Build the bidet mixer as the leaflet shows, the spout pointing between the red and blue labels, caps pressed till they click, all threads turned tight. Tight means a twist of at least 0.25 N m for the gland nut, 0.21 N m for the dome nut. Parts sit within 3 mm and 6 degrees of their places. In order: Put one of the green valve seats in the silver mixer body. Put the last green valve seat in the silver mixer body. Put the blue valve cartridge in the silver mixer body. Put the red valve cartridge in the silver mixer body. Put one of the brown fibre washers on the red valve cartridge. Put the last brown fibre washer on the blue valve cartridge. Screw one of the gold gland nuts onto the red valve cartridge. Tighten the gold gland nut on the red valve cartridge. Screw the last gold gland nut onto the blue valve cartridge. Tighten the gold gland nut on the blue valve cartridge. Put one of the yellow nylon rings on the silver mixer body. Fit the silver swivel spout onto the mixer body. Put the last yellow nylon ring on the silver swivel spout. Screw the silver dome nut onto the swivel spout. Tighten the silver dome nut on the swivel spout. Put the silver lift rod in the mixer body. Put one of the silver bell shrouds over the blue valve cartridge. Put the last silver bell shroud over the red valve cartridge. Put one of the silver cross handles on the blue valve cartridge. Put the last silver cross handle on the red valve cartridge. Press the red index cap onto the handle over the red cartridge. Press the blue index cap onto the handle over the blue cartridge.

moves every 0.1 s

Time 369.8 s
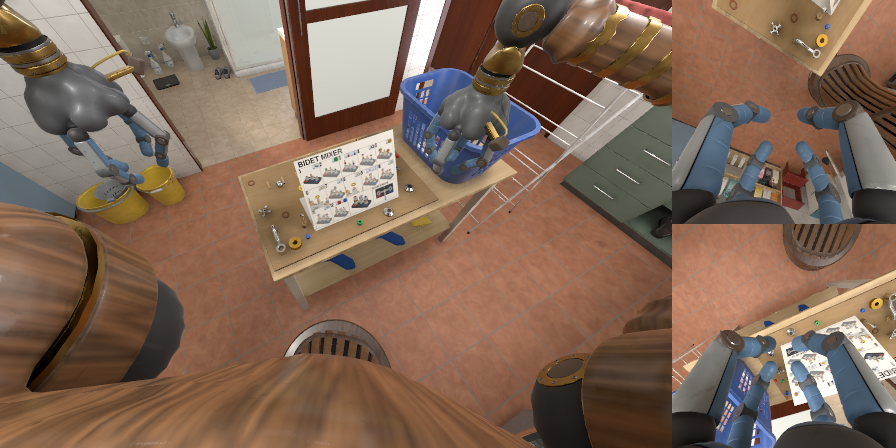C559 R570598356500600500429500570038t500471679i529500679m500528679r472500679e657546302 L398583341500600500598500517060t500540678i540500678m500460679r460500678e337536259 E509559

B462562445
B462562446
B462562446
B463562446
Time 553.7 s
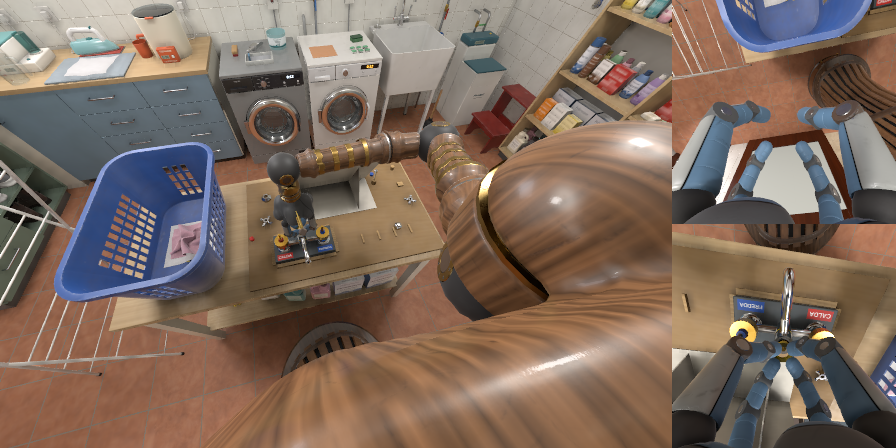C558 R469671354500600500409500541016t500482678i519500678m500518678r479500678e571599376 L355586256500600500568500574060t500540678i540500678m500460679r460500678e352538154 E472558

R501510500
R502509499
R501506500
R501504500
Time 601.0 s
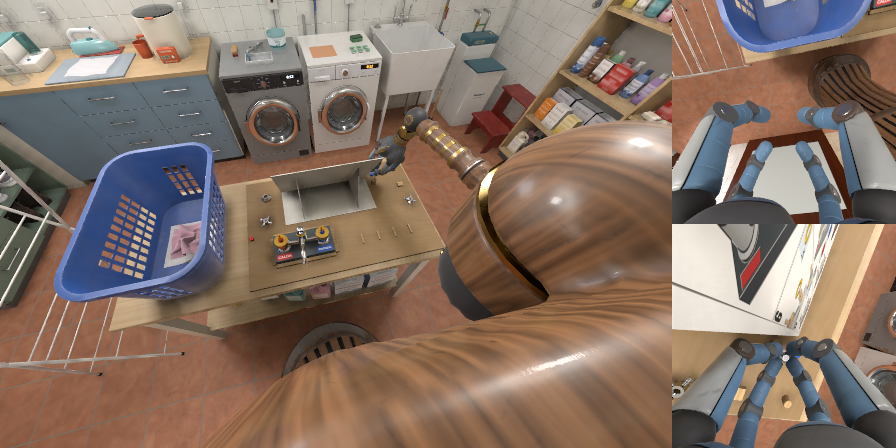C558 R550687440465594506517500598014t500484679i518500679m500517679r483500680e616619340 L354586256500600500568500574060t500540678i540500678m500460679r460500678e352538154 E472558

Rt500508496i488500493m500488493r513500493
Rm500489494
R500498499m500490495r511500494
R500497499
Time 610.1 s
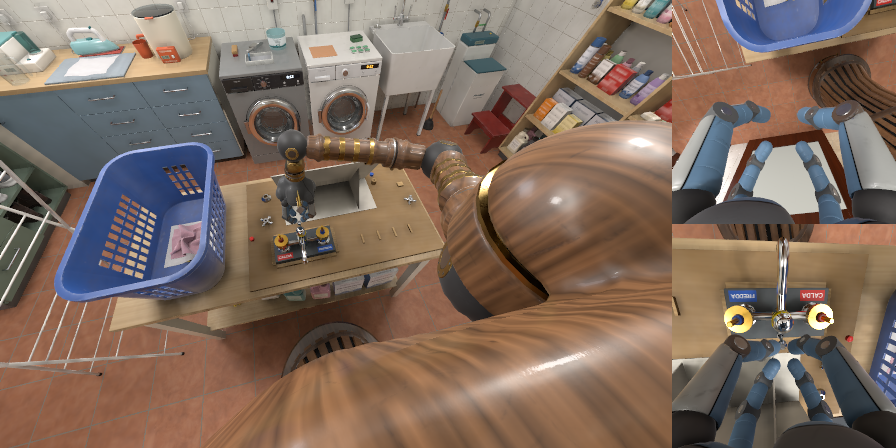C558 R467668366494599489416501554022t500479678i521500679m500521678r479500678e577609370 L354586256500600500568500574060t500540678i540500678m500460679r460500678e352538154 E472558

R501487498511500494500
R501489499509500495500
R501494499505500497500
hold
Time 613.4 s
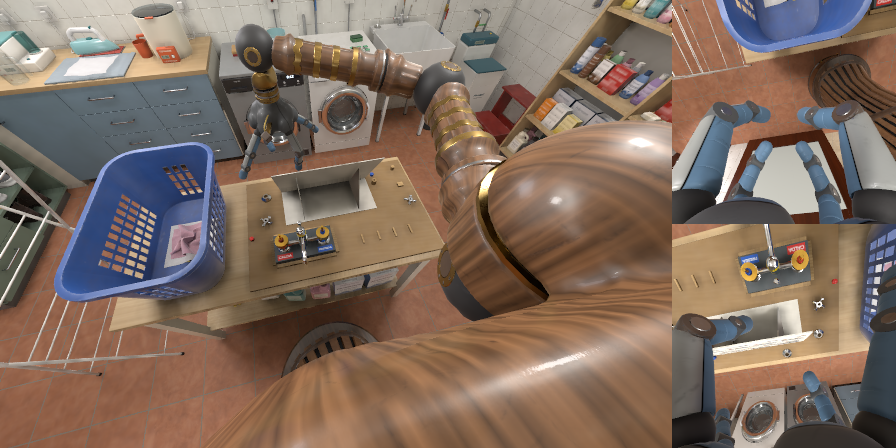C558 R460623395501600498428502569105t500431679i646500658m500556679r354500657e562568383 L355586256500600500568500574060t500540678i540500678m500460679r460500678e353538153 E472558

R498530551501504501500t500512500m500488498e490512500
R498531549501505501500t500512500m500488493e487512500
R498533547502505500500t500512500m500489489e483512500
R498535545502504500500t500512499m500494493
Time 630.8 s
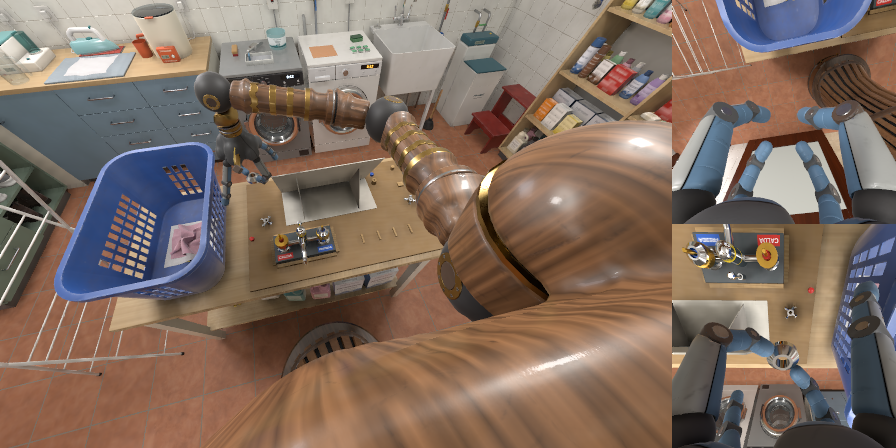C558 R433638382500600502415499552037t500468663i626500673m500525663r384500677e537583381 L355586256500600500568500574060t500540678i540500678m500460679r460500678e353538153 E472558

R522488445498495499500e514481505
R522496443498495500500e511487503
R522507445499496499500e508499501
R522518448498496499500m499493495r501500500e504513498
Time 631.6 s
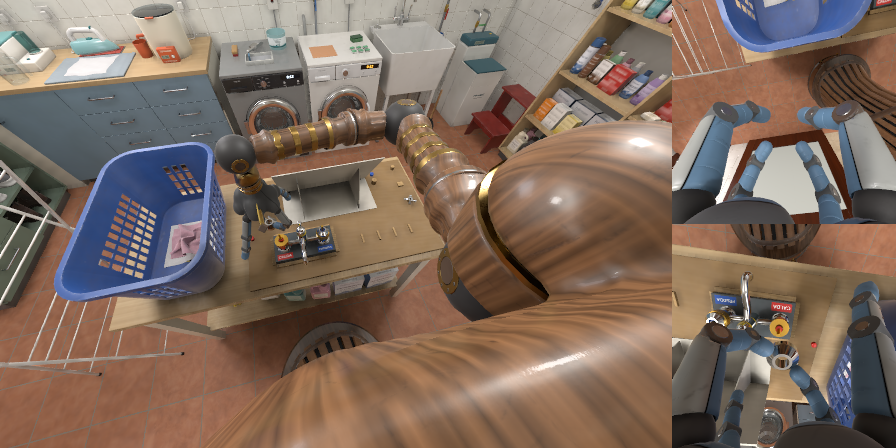C558 R448655347500600501409499542037t500468663i626500673m500525663r385500677e547589381 L355586256500600500568500574060t500540678i540500678m500460679r460500678e353537154 E472558

R505536507499499500500
R504528506e503512496
R503521504e502506498
R502516502
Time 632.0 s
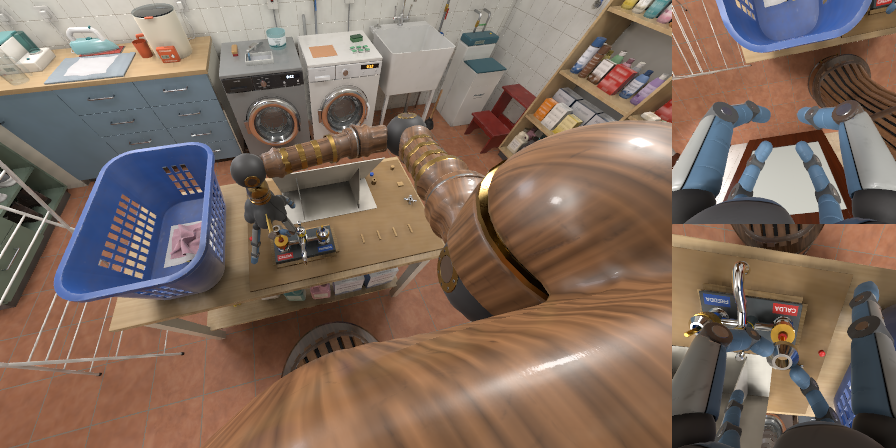C558 R450667349500600500409500542037t500468663i626500673m500525663r385500677e550595379 L355586256500600500568500574060t500540678i540500678m500460679r460500678e353537153 E472558

R502513501
R501509501
R501505500
R502502499
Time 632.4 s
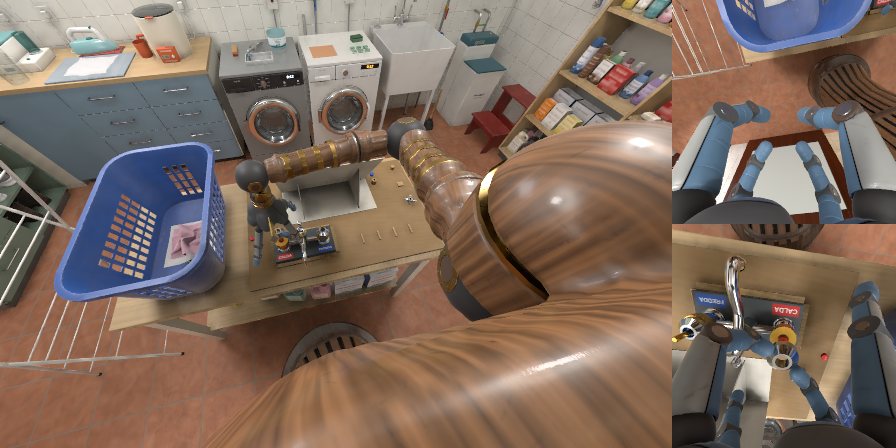C558 R450673350500600500409500542037t500468663i626500673m500525663r385500677e550597378 L355586256500600500568500574060t500540678i540500678m500460679r460500678e353537154 E472558

hold
hold
hold
R500500500502500499500
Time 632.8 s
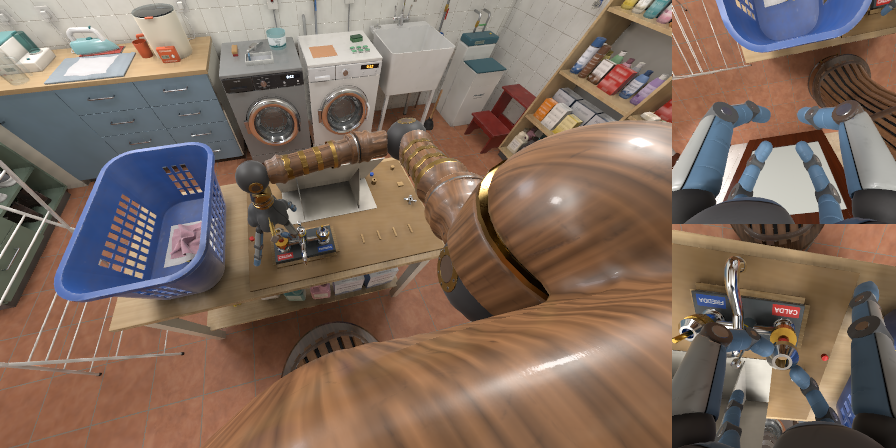C558 R450673350500600501409500542037t500468663i626500673m500525663r385500677e550598378 L355586256500600500568500574060t500540678i540500678m500460679r460500678e353537154 E472558

R500503501504500499500
R500509500
R501514499501500500500
R502516500
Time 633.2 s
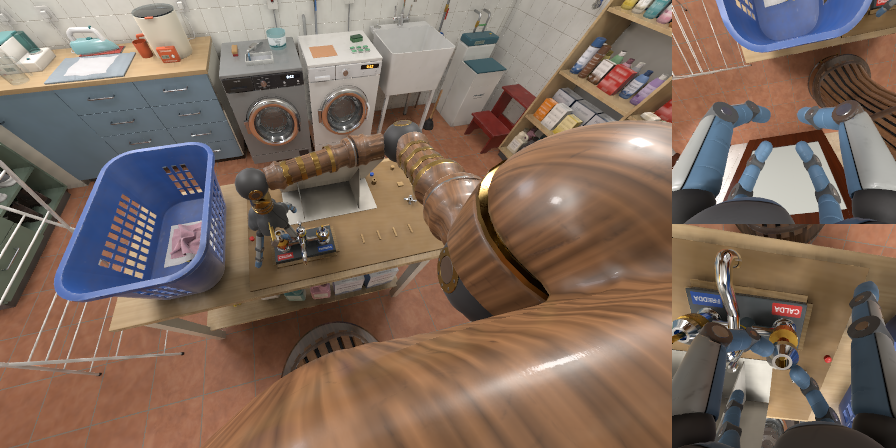C558 R450678350501600504409500542037t500468663i626500673m500525663r385500677e548599378 L355586256500600500568500574060t500540678i540500678m500460679r460500678e353537154 E472558

R502516500
R501512500
R501508499
R501507498
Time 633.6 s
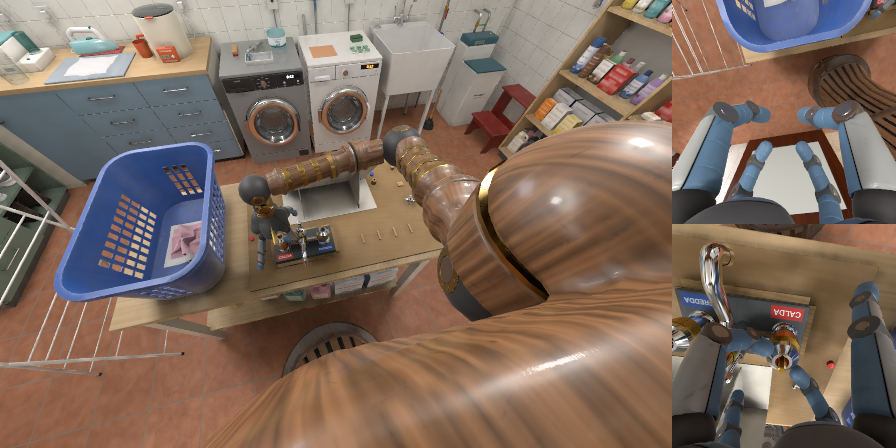C558 R449684350501600504409500542037t500468663i626500673m500525663r385500677e548602377 L355586256500600500568500574060t500540678i540500678m500460679r460500678e353537154 E472558

R502507499e499500500
R502505500
R501504500
hold
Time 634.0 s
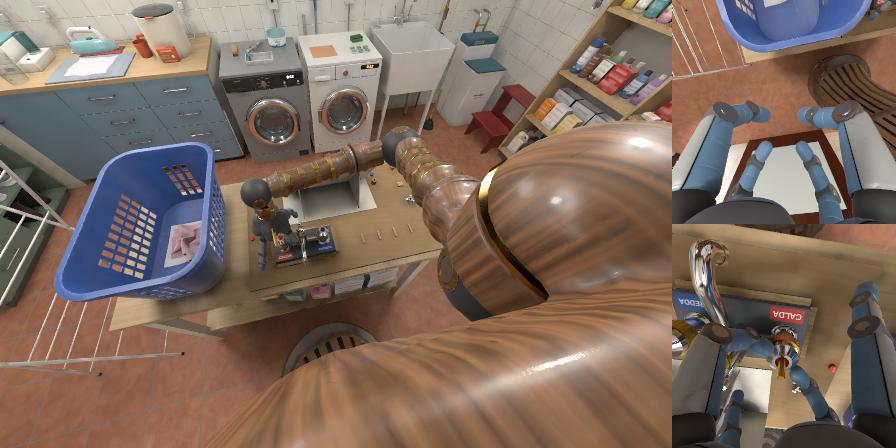C558 R450686350501600504409500542037t500468663i626500673m500525663r385500677e548603376 L355586256500600500568500574060t500540678i540500678m500460679r460500678e353537154 E472558

hold
R501501500t500503498i503500498m499495497
Rt500501499i501500499m500498499
Rt500500501i501500500m500501500
Rt500499502m500502500
R502498500t500498504i502500499m500503500
R502495500t500497504m500503500
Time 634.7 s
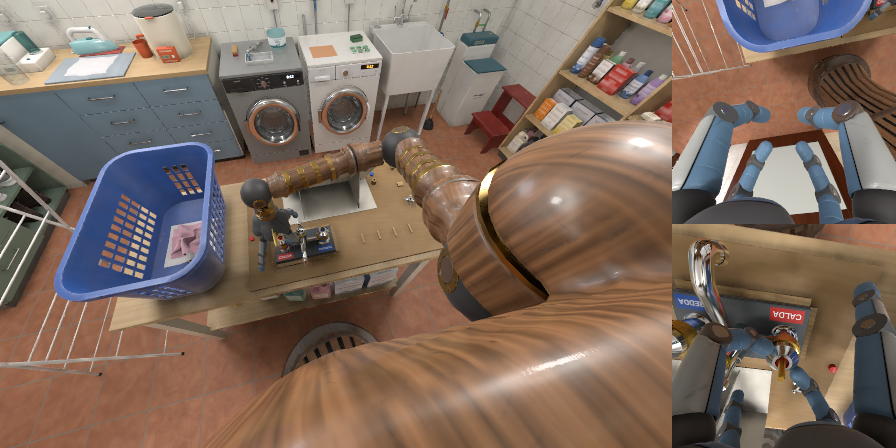C558 R450686350501600504409500542040t500467665i625500673m500526662r385500677e548603376 L355586256500600500568500574060t500540678i540500678m500460679r460500678e353537154 E472558

R501487500t500495506i505500497m500508501r493500497
R501478499i511500492m500509504r481500490
R501468499499500500500t500499500i513500491r480500488
R501463500497500501500t500501497i508500494r484500489e501485505
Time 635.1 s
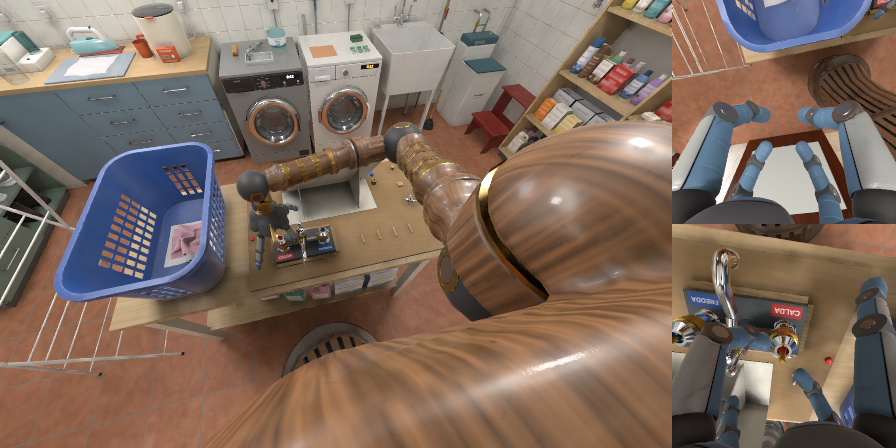C558 R450679350501600504409499542052t500462670i631500670m500534665r373500672e549599378 L355586256500600500568500574060t500540678i540500678m500460679r460500678e353537154 E472558

R502470500497500501500i513500489r486500489e502485505
R502481499i510500491m500501501
R501490500499500500500i509500492r493500495
Ri507500494r496500497
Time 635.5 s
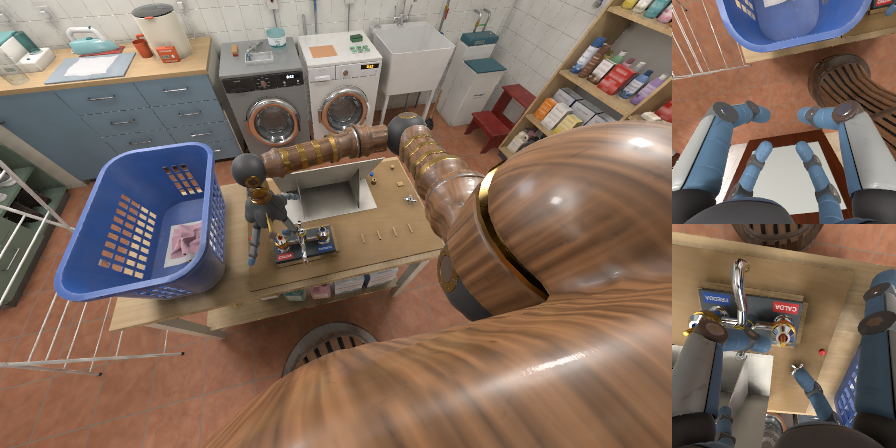C558 R449667350500600501409500542053t500463667i639500663m500536667r356500659e550594379 L355586256500600500568500574060t500540678i540500678m500460679r460500678e353537154 E472558

hold
Ri505500496
Ri503500497
hold
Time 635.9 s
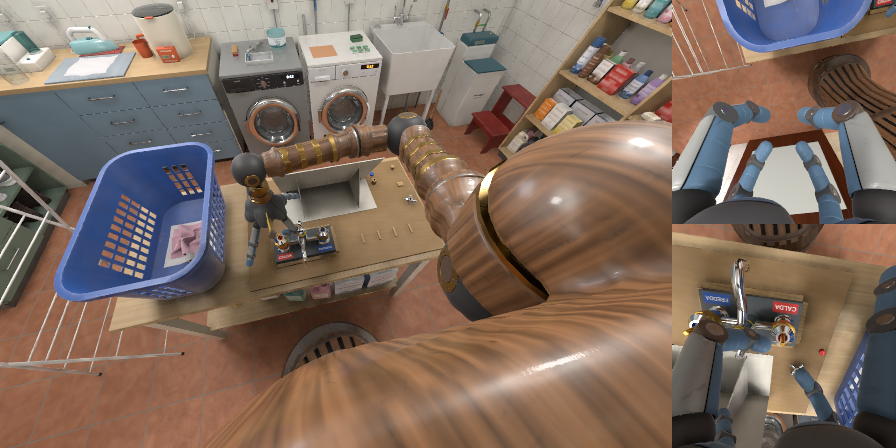C558 R449667350500600500409500542053t500463667i645500659m500537667r354500658e550594379 L355586256500600500568500574060t500540678i540500678m500460679r460500678e353537154 E472558

Rt500497502i499500500m500503502r502500501
Rt500480510i491500507m500519510r510500507
Rt500455515i478500515m500541515r522500515
Rt500443511i470500518m500557511r530500518
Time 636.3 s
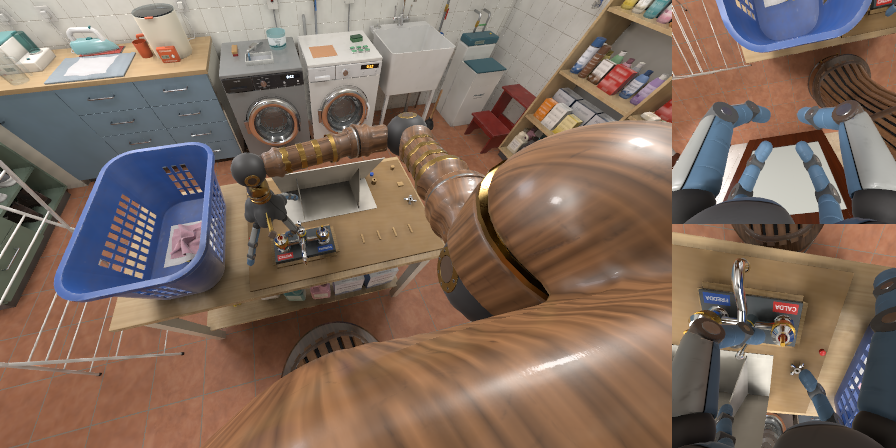C558 R449667350500600500409500542092t500443678i637500665m500554677r364500665e550594379 L355586256500600500568500574060t500540678i540500678m500460679r460500678e353537154 E472558

Rt500451502i473500514m500551502r526500514
Rm500536497r517500508
Rt500485497
hold
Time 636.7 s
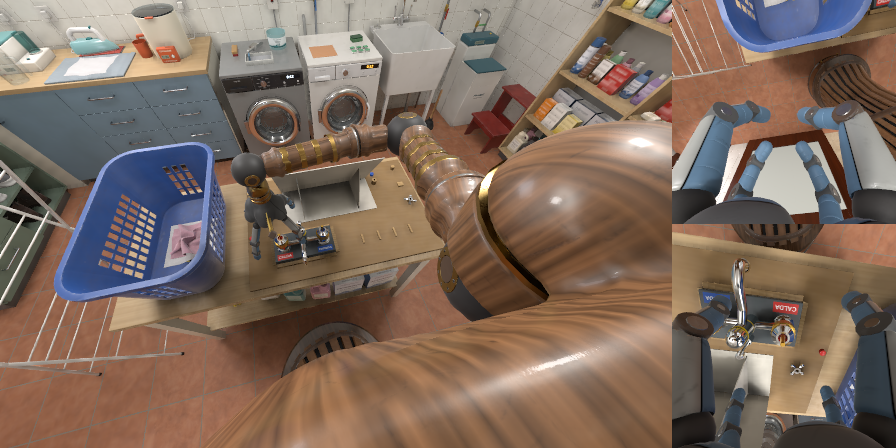C558 R449667350500600500409500542191t500395680i611500678m500605680r389500678e550594379 L355586256500600500568500574060t500540678i540500678m500460679r460500678e353537154 E472558

Rt500497499
hold
R502497500t500511500i494500500m500494500r506500500
R503493500t500513500i488500500m500489500r511500500
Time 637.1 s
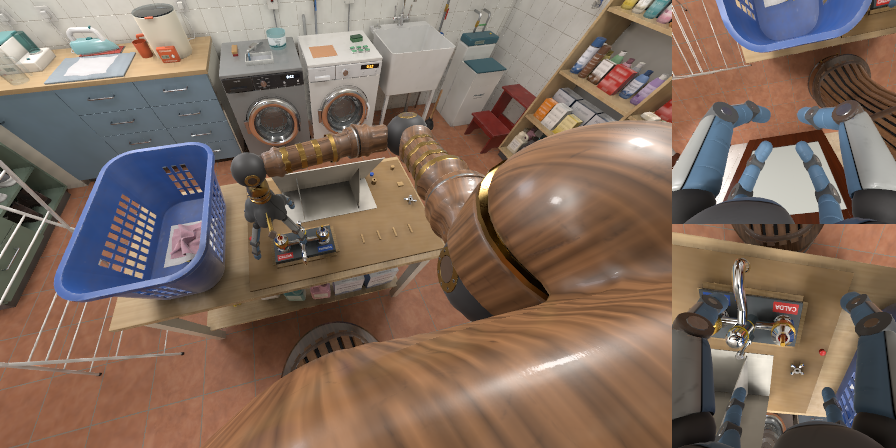C558 R450667350500600500409500542195t500393679i609500679m500608679r392500679e550594379 L355586256500600500568500574060t500540678i540500678m500460679r460500678e353537154 E472558

R508490501500501500500i488500500m500489500r511500500
R515489504t500507499i488500500m500490499r511500499
R523490507500502500500t500504500i488500500m500490499r511500500
R531494510500503500500t500504500i488500500m500490500r511500500
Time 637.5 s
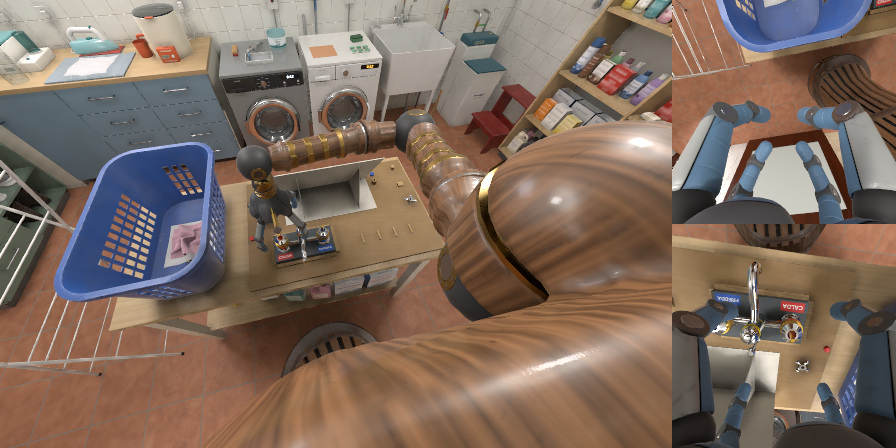C558 R456663352500600500410500544168t500406679i593500679m500594679r407500679e556593380 L355586256500600500568500574060t500540678i540500678m500460679r460500678e353537154 E472558

R536498511500504500500t500505500i488500500m500488500r512500500e536498497
R537501512500504500500t500507500i488500500m500488500r512500500e538499495
R537503512500504500500t500508500i488500500m500489500r512500500e538500493
R537505511500505500500t500508500i488500500m500488500r512500500e538501491
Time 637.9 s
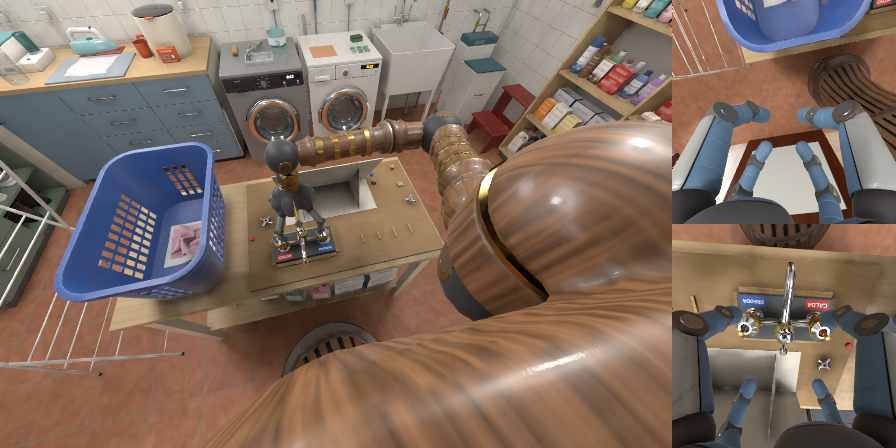C558 R471663357500600500413499549146t500414679i578500679m500580679r421500679e574593377 L355586256500600500568500574060t500540678i540500678m500460679r460500678e352538154 E472558

R537506511500505500500t500508500i488500500m500488500r512500500e537499490
R537507512500504499500t500509500i488500500m500488500r512500500
R537506512500504499500t500509500i488500500m500488500r512500500
R537506512500505500500t500510500i488500500m500488500r512500500
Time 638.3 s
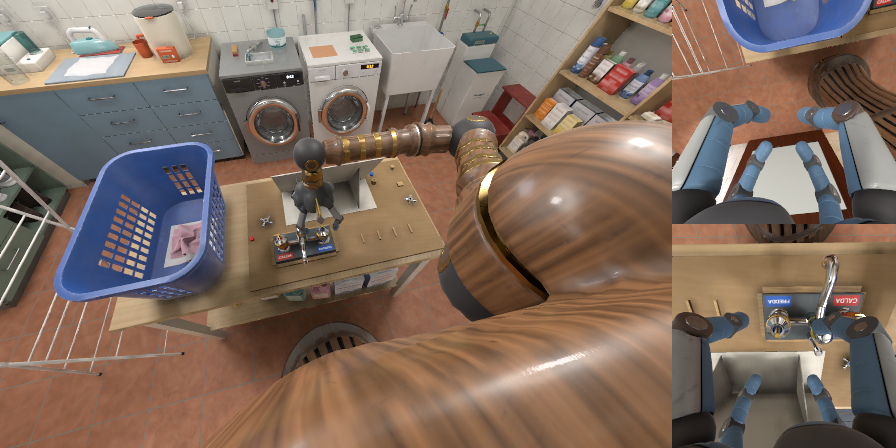C558 R487666363500600501416500555122t500424679i564500679m500566679r435500679e591592371 L354586256500600500568500574060t500540678i540500678m500460679r460500678e352538154 E472558

R537507512500505500500t500510500i488500500m500488500r512500500
R537507511500504500500t500512500i488500500m500488500r512500500e534496483
R537506511500504499500t500512500i488500500m500488500r512500500
R537506512500505499500t500512500i488500500m500488500r512500500
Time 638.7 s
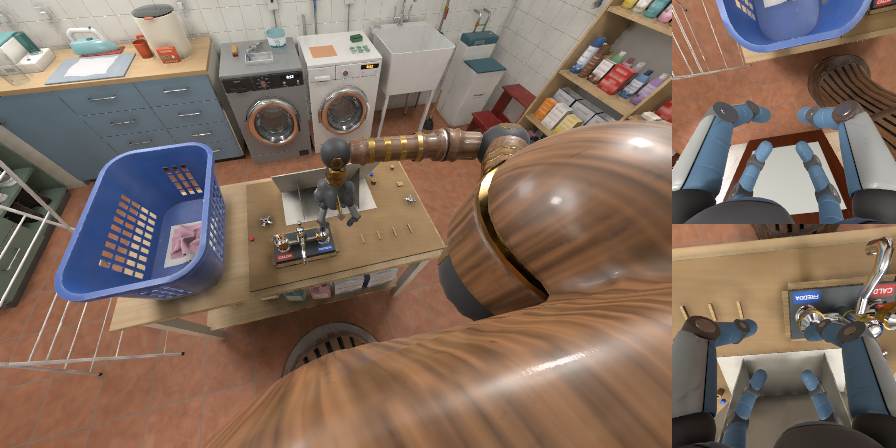C558 R503670368500600500420500561094t500438679i550500679m500552679r449500679e607592363 L354586256500600500568500574060t500540678i540500678m500460679r460500678e352538154 E472558

R537507512500505500500t500512500i488500500m500488500r512500500
R537507511500504500500t500513500i488500500m500487500r512500500
R537506511500504500500t500513500i488500500m500487500r513500500
R537506511500505500500t500513500i495500500m500494500r506500500e526494479
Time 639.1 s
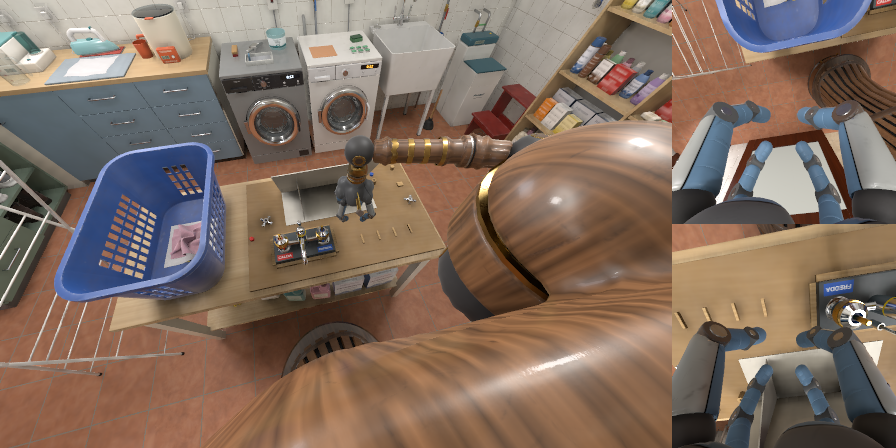C558 R517672373500600500424500565067t500452679i538500679m500539679r461500679e622592352 L354586256500600500568500574060t500540678i540500678m500460679r460500678e352538154 E472558

R536507511500505499500t500513500i495500500m500494500r506500500e523493481
R536507512500504499500t500501499i497500499m500497499r503500499e522495480
R536506512500504500500t500503498i491500497m500490497r509500497e521495479
R536506512500505500500t500505500i499500500m500498500r501500500
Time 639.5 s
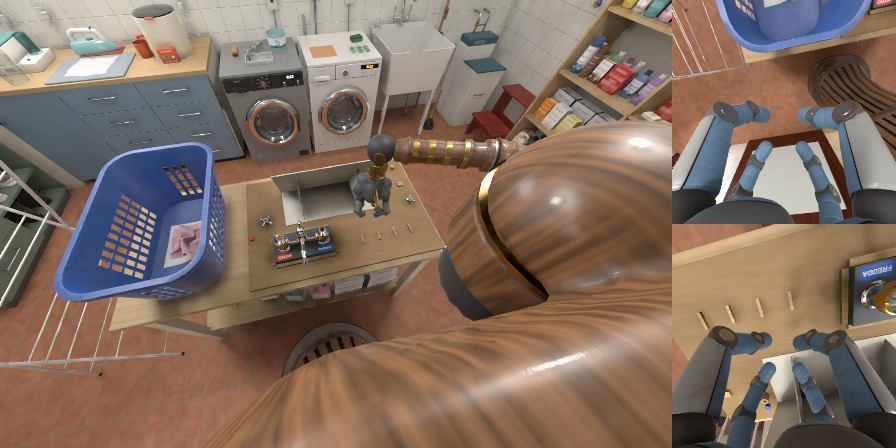C558 R536676379500600500430500571049t500462678i530500678m500531678r470500678e632589342 L354586256500600500568500574060t500540678i540500678m500460679r460500678e352538154 E472558

R536506513500505500500t500504500i498500499m500497499r503500499
R536507514500504500500t500505499i496500498m500496498r505500498
R535507514501504500500t500502501i502500501m500502501r498500501
R535506514501504499500t500501501
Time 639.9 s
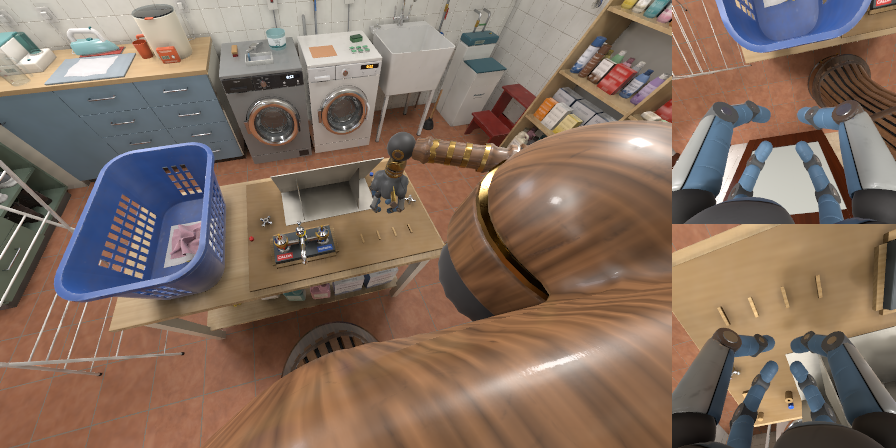C558 R551679385499600500435500576038t500469678i527500677m500527677r474500677e640588333 L354586256500600500568500574060t500540678i540500678m500460679r460500678e352538154 E472558

R535506515500504499500t500500501r495500502e510495487
R534506517500505500500e508495489
R533506518500505500500m500501500e507498490
R533506519501504500500e505500492
